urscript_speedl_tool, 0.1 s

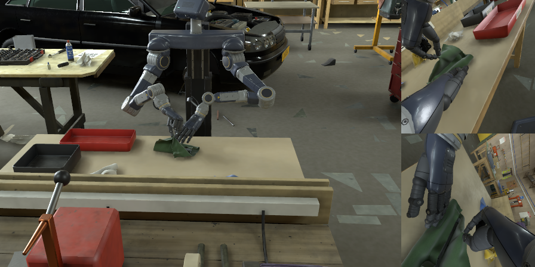R -140 830 1750, -12 91 -40, 96 0 -29, 0, tips 15 40 123, 16 54 124, 7 45 63, -11 43 56, -22 42 51. L -76 917 1895, -14 98 11, 61 0 79, 30, tips 55 -104 75, 27 -143 97, 4 -153 102, -18 -145 97, -39 -123 85. Base. Camera 1744, 0 43 90, 100 1 0

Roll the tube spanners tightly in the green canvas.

speedl(in_tool([0.000, 0.000, 0.000, 0.00, 0.00, 0.00]), a=5) # right
rq_move(255) # right
set_thumb([0.000, 0.000, 0.000]) # right
set_index([0.000, 0.000, 0.000]) # right
set_middle([0.000, 0.000, 0.000]) # right
set_ring([0.000, 0.000, 0.000]) # right
set_little([0.000, 0.000, 0.000]) # right
speedl(in_tool([-0.004, -0.010, 0.002, 0.00, 0.00, 0.00]), a=5) # left
rq_move(175) # left
set_thumb([0.000, 0.000, 0.000]) # left
set_index([0.000, 0.000, 0.000]) # left
set_middle([0.000, 0.000, 0.000]) # left
set_ring([0.000, 0.000, 0.000]) # left
set_little([0.000, 0.000, 0.000]) # left
set_base([0.000, 0.000, 0.00])
